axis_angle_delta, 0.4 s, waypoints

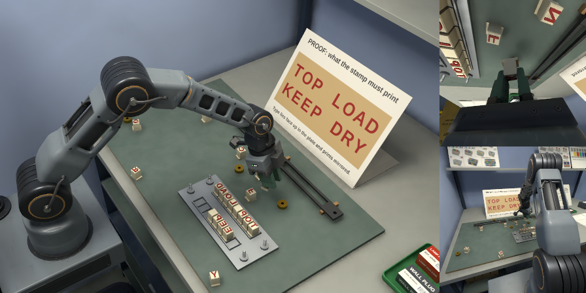R 584 -160 100, 15 -27 -95, 90 44 1, 19. Base. Camera -12 -851 1070, 39 62 -69, 84 -54 0

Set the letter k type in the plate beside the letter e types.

position: -13.9 -6.9 -0.1; rotation: -0.06 0.01 -1.00 21.6; gripper: 0.0
base: 0.0 0.0 0.0
